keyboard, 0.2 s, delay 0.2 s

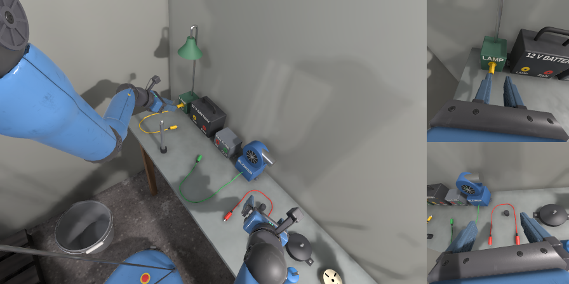R 228 567 214, 33 65 69, 82 16 -54, 94. L -101 656 718, 65 59 48, 59 0 -81, 28. Camera 1554, 11 77 62, 99 -14 0

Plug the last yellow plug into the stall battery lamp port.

L> a13 f8 s34 e3
